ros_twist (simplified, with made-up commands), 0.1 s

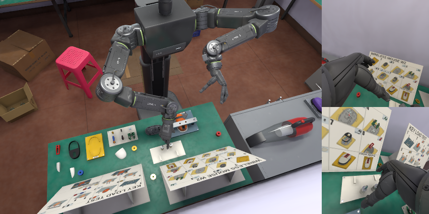R 538 -159 112, 16 16 -97, 72 -70 0, 59, tips 12 -11 103, 13 86 105, 5 36 63, -8 34 56, -17 33 50. L 502 36 370, 42 -62 -66, -85 -53 -5, 81, tips 13 10 103, 18 -89 104, 3 -89 105, -11 -90 102, -24 -88 86. Base. Camera 823 -335 1028, -46 19 -87, 37 93 0

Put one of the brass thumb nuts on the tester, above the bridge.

right_twist: {linear: {x: 0.059, y: -0.084, z: -0.030}, angular: {x: 0.11, y: -0.14, z: -0.54}}
right_gripper: {position: 0.043}
right_thumb: {thumb_x: 0.000, thumb_y: 0.055, thumb_z: 0.001}
right_index: {index_x: 0.001, index_y: -0.058, index_z: 0.002}
right_middle: {middle_x: 0.000, middle_y: 0.000, middle_z: 0.000}
right_ring: {ring_x: 0.000, ring_y: 0.000, ring_z: 0.000}
right_little: {little_x: 0.000, little_y: 0.000, little_z: 0.000}
left_twist: {linear: {x: 0.000, y: 0.000, z: 0.000}, angular: {x: 0.00, y: 0.00, z: 0.00}}
left_gripper: {position: 0.081}
left_thumb: {thumb_x: 0.000, thumb_y: 0.000, thumb_z: 0.000}
left_index: {index_x: 0.000, index_y: 0.000, index_z: 0.000}
left_middle: {middle_x: 0.000, middle_y: 0.000, middle_z: 0.000}
left_ring: {ring_x: 0.000, ring_y: 0.000, ring_z: 0.000}
left_little: {little_x: 0.000, little_y: 0.000, little_z: 0.000}
cmd_vel: {linear: {x: 0.000, y: 0.000}, angular: {z: 0.00}}
